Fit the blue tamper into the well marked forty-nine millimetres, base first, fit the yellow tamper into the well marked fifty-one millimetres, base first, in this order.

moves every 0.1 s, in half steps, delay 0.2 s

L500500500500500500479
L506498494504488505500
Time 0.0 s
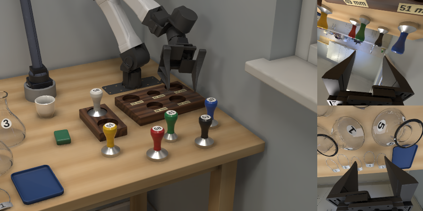C527 R388662512499600502588500548075 L519662591511537408595523521075

L516496484511468509500
L523496481515450514500
L525498485519436516500
L524504491522430518500
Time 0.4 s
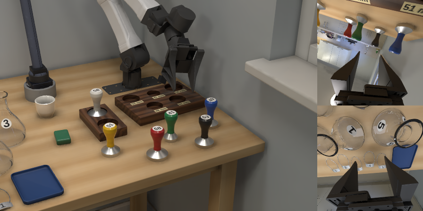C527 R388662512499600502588500548075 L521662589525543413588526539054

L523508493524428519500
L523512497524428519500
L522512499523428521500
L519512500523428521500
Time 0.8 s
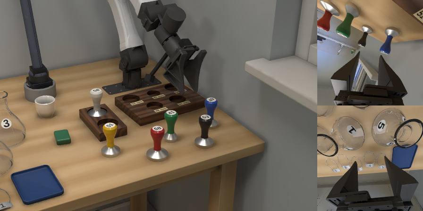C527 R388662512499600502588500548075 L525663587552557437561527575054

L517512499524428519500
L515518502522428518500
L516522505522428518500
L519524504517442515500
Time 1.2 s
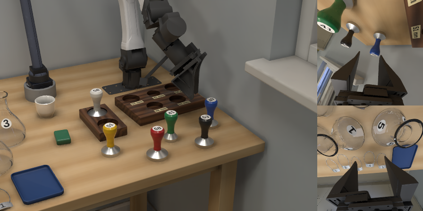C527 R388662512499600502588500548075 L529666587565572476514519597054

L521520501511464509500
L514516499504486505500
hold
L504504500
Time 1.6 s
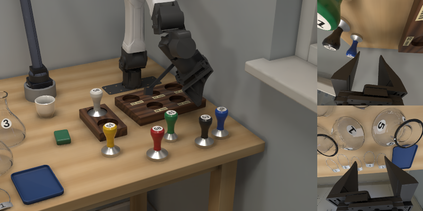C527 R388662512499600502588500548075 L532670588561579505480509598054

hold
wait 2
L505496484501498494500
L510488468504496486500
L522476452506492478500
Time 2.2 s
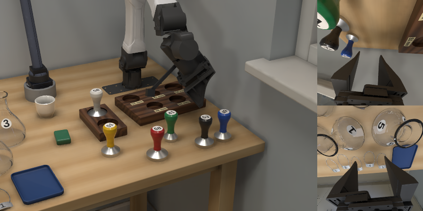C527 R388662512499600502588500548075 L533670587562578506479509597054

L528472442507490476500
L541484436504484489500
L548504440503482507500
L543528456501486522500
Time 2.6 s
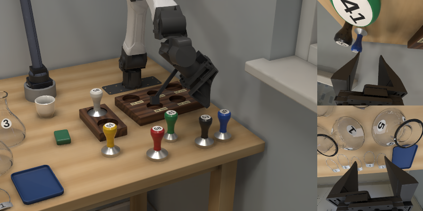C527 R388662512499600502588500548075 L539666577571569514473508596054

L536544479498490531500
L528552496495492536500
L524550496490496536500
L520548498489498533500
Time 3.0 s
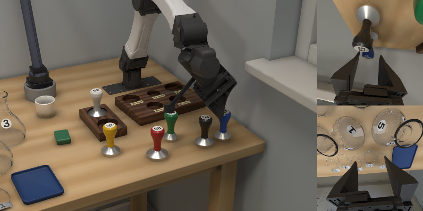C527 R388662512499600502588500548075 L546673571556581518464504593054

L516548500491500530500
L514544504495500520500
L510536503498500511500
L505522503500500504500
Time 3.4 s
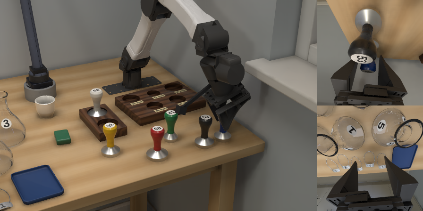C527 R388662512499600502588500548075 L549681572539591514463502593054

L502512501
hold
L499508502501500503460
L499508502501500503460
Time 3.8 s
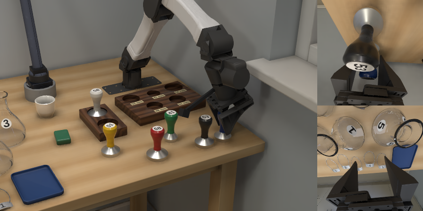C527 R388662512499600502588500548075 L550683572538592514463502593054

L499508502501502503460
hold
L499504502500500500500
L500480500500500493500
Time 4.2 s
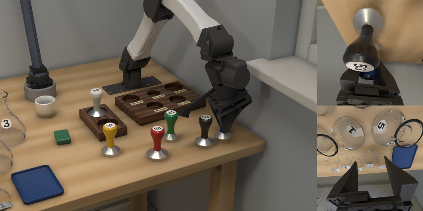C527 R388662512499600502588500548075 L550683572537592513463502593032

L498452503499500486500
L484434516500504477500
L464424525501508468500
L445422537501510463500
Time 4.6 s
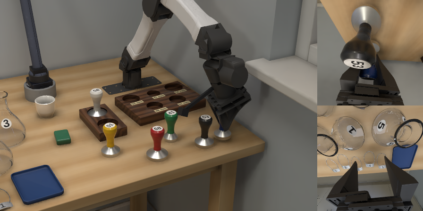C527 R388662512499600502588500548075 L549681573541590515464501593032

L436426545500512465500
L428436557501514475500
L426444565501516487500
L419454568499518502500
